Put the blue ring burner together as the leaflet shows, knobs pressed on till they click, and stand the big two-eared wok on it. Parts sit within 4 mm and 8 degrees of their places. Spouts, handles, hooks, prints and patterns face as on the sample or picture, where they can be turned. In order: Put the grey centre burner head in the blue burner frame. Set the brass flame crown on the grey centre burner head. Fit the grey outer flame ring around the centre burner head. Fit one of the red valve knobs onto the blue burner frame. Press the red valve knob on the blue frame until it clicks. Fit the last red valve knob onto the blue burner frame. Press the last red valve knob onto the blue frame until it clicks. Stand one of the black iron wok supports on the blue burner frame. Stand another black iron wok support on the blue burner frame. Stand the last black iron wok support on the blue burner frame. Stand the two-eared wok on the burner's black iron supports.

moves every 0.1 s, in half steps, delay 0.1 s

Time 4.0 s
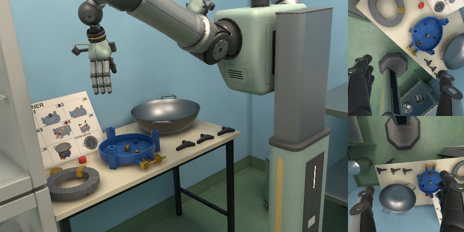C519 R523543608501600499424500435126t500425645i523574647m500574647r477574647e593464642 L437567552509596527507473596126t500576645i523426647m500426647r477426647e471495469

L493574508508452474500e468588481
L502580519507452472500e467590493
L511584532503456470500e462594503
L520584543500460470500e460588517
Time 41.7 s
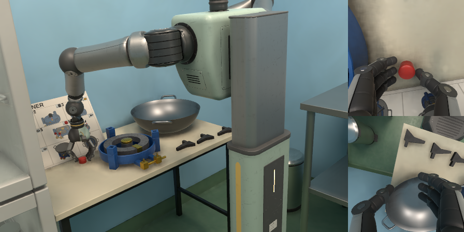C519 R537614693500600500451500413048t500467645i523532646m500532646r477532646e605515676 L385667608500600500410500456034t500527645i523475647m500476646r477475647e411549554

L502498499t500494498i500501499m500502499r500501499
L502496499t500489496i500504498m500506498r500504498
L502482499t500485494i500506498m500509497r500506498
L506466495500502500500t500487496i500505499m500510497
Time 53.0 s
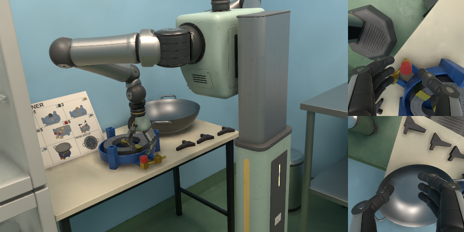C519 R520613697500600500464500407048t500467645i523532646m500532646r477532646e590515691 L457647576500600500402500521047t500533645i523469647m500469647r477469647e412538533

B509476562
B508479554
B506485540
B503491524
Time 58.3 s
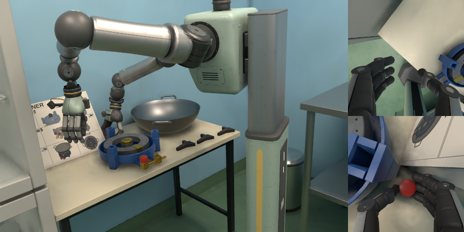C519 R412667659482591463409499541029t500480643i523519645m500526647r477521645e491567657 L407614542500600500514500599047t500533645i523469647m500469647r477469647e437517480

R515474510500496500500i500497500m500483496r500498500
R514458515506480507500t500507498i500499500m500485496r500499500
R517446518512462513500t500502500i500502501m500487497r500501501
R518440520516448520500t500501500i500504501m500489497r500503501
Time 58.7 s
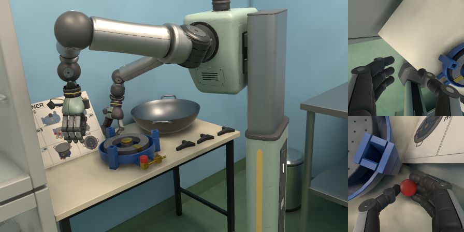C519 R413663660483592464406497535028t500481643i523515645m500527647r477516645e492562664 L407614542501600500514500599047t500533645i523469647m500469647r477469647e437517480

R518438522519440524500t500501500
R518438522519436524500t500504499
R518440520520436526500t500506498i500499500r500499500
R518446514521434525500t500510497m500490498r500498500e522438535
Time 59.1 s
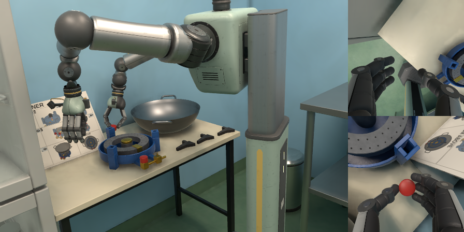C519 R416650666482593469403478492029t500478645i523519646m500525647r477519645e499550679 L408613542500600500514500599047t500533645i523469647m500469647r477469647e437517480

R520452505521434523500t500512496i500497499m500489497r500497499
R525462491520434521500t500512496i500497499m500487497r500497499
R530474479522436519500t500510496
R532484464523436516500t500509497m500488497
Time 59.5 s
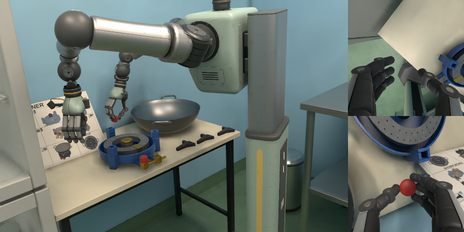C519 R420640667479594474425467443028t500480644i523516645m500526647r477516645e505537687 L408614542500600500514500599047t500533645i523469647m500469647r477469647e437517480

R535492453523434516500t500507498
R538498448523434516500t500505499i500501501m500489498r500501501
R539500446525434516500e502480499
R539498446525434516500t500504499i500502501m500490498r500502501e499482496
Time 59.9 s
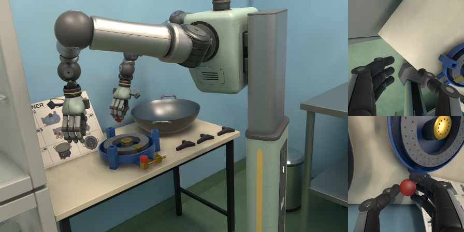C519 R427638658478595480467473410029t500480644i523515645m500526647r477515645e507529688 L407614542500600500514500599047t500533645i523469647m500469647r477469647e437517480

R539498446523434516500t500502500i500502501m500491498r500502501e499486496
R537500446523434514500i500502500m500492498e496490495
R539500446525434514500i500502500r500502500e497498497
R539498446527434513500t500502499i500502500m500493498r500502500e492500492
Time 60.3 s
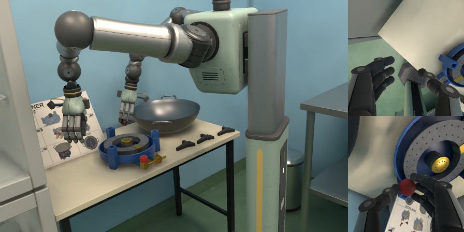C519 R434638646475596485517490402030t500478645i523517646m500526647r477517646e508526688 L407614542500600499514500599047t500533645i523469647m500469647r477469647e437517480

R538500448526434511500t500502499e486496485
R537498446527434507500t500502499e480500481
R537500446528434505500t500504499m500493498e474496472
R537500446528436505500t500507498i500499500m500492498r500499500
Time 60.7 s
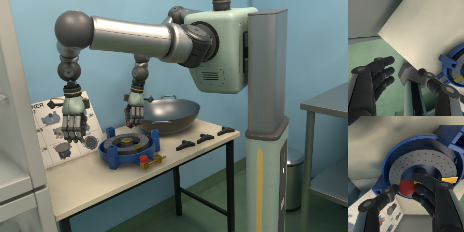C519 R442638634472596491563511423030t500477645i523519646m500525647r477519646e505525686 L408614542500600500514500599047t500533645i523469647m500469647r477469647e437517480

R537498446529434507500t500506498
R539498446529434507500t500505499m500493499
R539498446530436504500
R539502448530436504500t500504499i500501500r500501500
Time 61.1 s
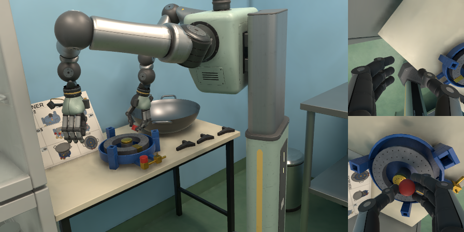C519 R450638622470595498590527467029t500478645i523518646m500525647r477518646e498521676 L407614542500600500514500599047t500533645i523469647m500469647r477469647e437517480

R538504448530434504500t500503499e462484430
R538508450530434502500m500494498e465482425
R539514452529434500500m500493498e465492418
R538520456531436498500e468506422
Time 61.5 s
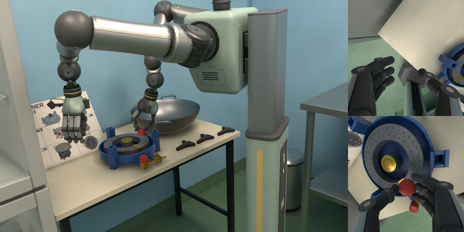C519 R458639611467594504593531520030t500477645i523519646m500525647r477519646e490517661 L407614542500600499514500599047t500533645i523469647m500469647r477469647e437517480

R538526458532436497500e470536436
R540532458532436497500t500505498e473564456
R538532458532438497500t500506498i500499500m500493498r500499500e478580465
R537530461532440497500t500507498m500492498e484584465
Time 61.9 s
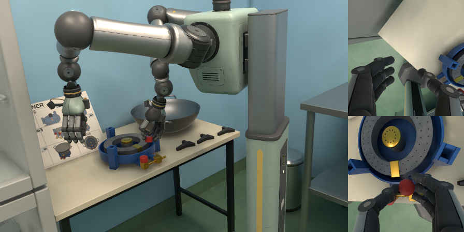C519 R466645601465593509571520568030t500477645i523519646m500524647r477519646e483524647 L407614542500600500514500599047t500533645i523469647m500469647r477469647e437517480

R535528463528444496500t500508498i500498500m500491498r500498500e487572460 Le498502501
R527520472522458498500t500509497i500498499r500498499e493556467
R517512485515474500500i500498499m500490497r500498499
R509506493506488500500t500506498i500499500m500491498r500499500
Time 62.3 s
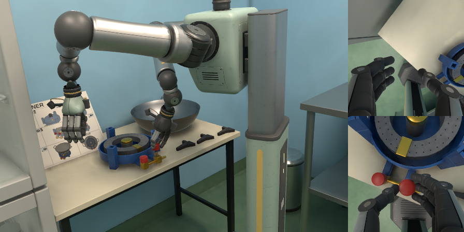C519 R473651593463592514538502593029t500479645i523518646m500525647r477518646e480539639 L407613542500600500514500599047t500533645i523469647m500469647r477469647e437517480

Rt500503500i500502501m500493499r500502501
Rt500502500m500492498
hold
R504498501500500500500m500493498
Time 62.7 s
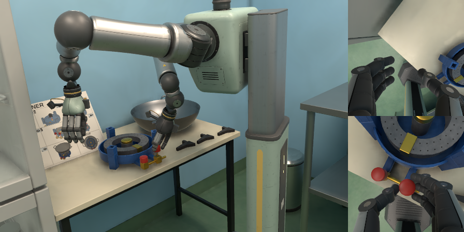C519 R473652593462591514533499594030t500478645i523518646m500525648r477518646e480540637 L407614542500600499514500599047t500533645i523469647m500469647r477469647e437517480

hold
R503500497502500499500
R502502493504500499500
R504508493505500496500t500503499i500501500m500494499r500501500
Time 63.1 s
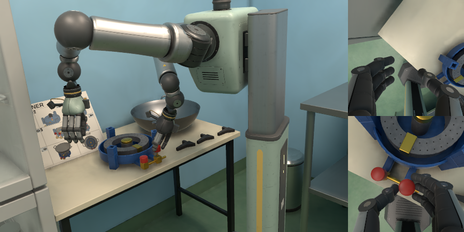C519 R474652592462591515533498594030t500477645i523519646m500525647r477519646e480540636 L407614542500600499514500599047t500533645i523469647m500469647r477469647e437517480

R503518495
R503524497502500499500
R502522499
R502514501t500504499m500493498
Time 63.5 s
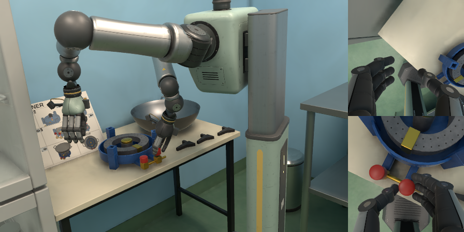C519 R474655591464592517533495594030t500477645i523519646m500525647r477519646e480543633 L407614542500600500514500599047t500533645i523469647m500469647r477469647e437517480

R502506501
hold
hold
R502500501500502500500t500502499m500496499
R502498501498504501500t500499500m500500501
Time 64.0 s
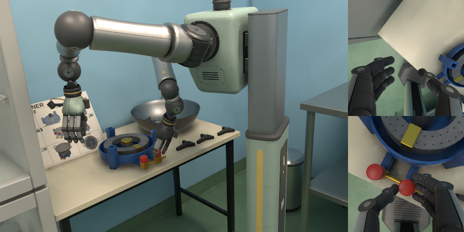C519 R474657591463591517533495594029t500478645i523519646m500525647r477519646e480545632 L408614542500600500514500599047t500533645i523469647m500469647r477469647e437517480

Ri500501500m500501500r500501500
Rt500499500
Rt500499500i500502500m500501499r500502500
Rt500498500i500502500m500501500r500502500
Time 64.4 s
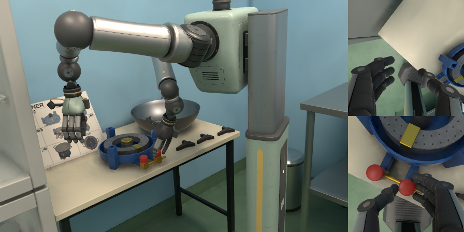C519 R474657591463591517534496594032t500476645i523520646m500526647r477520646e480545633 L407614542500600500514500599047t500533645i523469647m500469647r477469647e437517480

Rt500494500i500505500m500505500r500506500
R502496499t500492500i500509500m500507500r500509500
R502482501r500508500
R504470505498500494500i500506500m500502499
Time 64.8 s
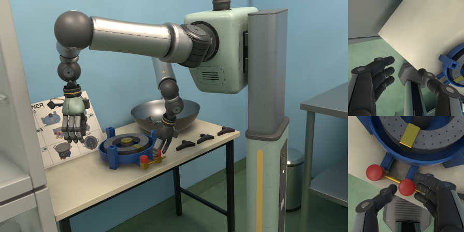C519 R474657591463591517534496594041t500472645i523525646m500530647r477525646e480545633 L407614542500600499514500599047t500533645i523469647m500469647r477469647e437517480

R505476519490500478500m500499499
R507488533481500462500
R507496542477500454500m500499500r500501500
R506500538478498456500
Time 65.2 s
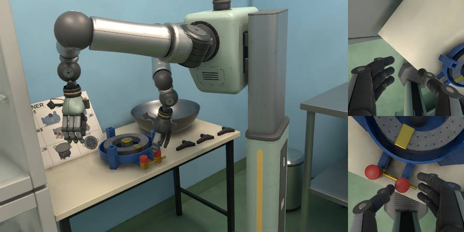C519 R475653595478597511534497594046t500468645i523531646m500532646r477530646e482540647 L407614541500600500514500599047t500533645i523469647m500469647r477469647e437517480

R504512524484498471500
R505528511494500487500
R506538507
R507544511503500497500
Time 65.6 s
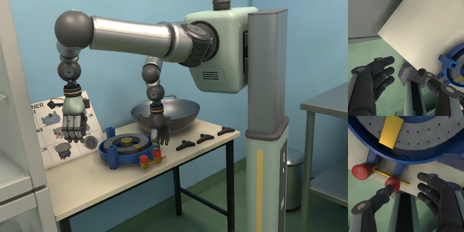C519 R475654599499600498533502595046t500467644i523531646m500531646r477531646e487540662 L408613542500600500514500599047t500533645i523469647m500469647r477469647e437517480

R510544514
R499500504500500500500t500497502i500501500m500501500r500501500
Rt500496503
hold
